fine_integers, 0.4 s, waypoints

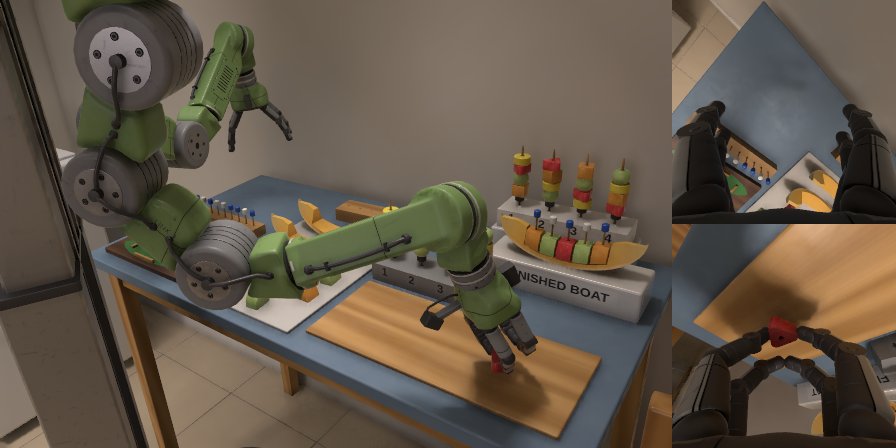R 478 -379 53, 39 -4 -92, 10 100 0, 25, tips 18 -20 146, 18 21 146, -18 7 142, -18 -7 142. L 362 478 175, 15 14 -98, 94 -31 10, 126, tips 18 74 147, 18 -74 147, -18 -74 147, -18 74 147. Base. Camera 37 -910 583, 31 85 -43, 92 -38 -8
47833,-37872,5255,1361,27396,-303,2538,1796,-2022,14646,1842,2115,14624,-1842,712,14188,-1842,-687,14200,36243,47808,17499,-25032,-18246,-3183,12610,1842,7400,14657,1842,-7408,14653,-1842,-7408,14653,-1842,7408,14653,0,0,0

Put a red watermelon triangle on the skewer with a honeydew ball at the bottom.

52097,-27284,14646,3278,27252,-706,1072,1798,-852,14202,1842,417,14030,-1842,572,14079,-1842,-548,14091,36241,47836,17483,-25039,-18253,-3179,12610,1842,7401,14657,1842,-7408,14653,-1842,-7408,14653,-1842,7409,14653,8,3,0
